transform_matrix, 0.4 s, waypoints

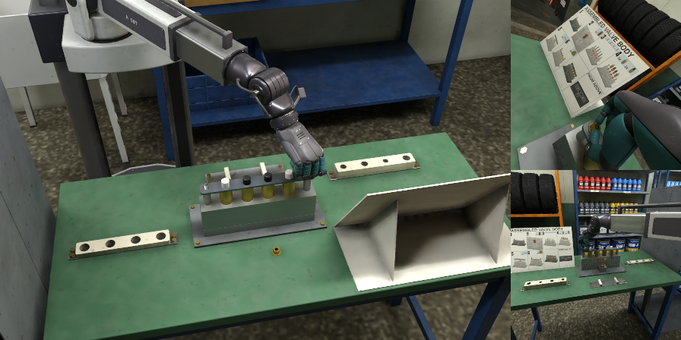R 647 429 148, 0 1 -100, 86 51 1, 0, tips 18 34 103, 19 60 104, 7 35 84, -9 31 77, -18 32 68. Base. Camera 1531 130 1014, -72 14 -68, 21 98 -1
matrix: -0.507 0.862 0.002 0.647 0.862 0.507 0.011 0.429 0.008 0.007 -1.000 0.148; gripper: 0.000; thumb: 0.018 0.034 0.103; index: 0.019 0.060 0.104; middle: 0.007 0.035 0.084; ring: -0.009 0.031 0.077; little: -0.018 0.032 0.068
base: 0.000 0.000 0.000

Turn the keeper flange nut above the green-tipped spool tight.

matrix: 0.377 0.926 0.005 0.643 0.926 -0.378 0.012 0.430 0.013 0.001 -1.000 0.147; thumb: 0.019 0.044 0.099; index: 0.021 0.050 0.098; middle: 0.006 0.033 0.078; ring: -0.009 0.030 0.072; little: -0.016 0.030 0.062
